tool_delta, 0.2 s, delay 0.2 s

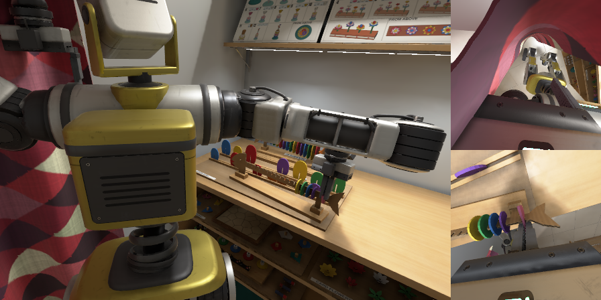R 331 414 651, -12 98 -13, 72 0 -70, 3. L -394 87 555, 0 100 0, 98 0 22, 110. Base. Camera 520, 1 38 92, 100 -3 0

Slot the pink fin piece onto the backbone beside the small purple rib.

R500500500500500500515 B500500500
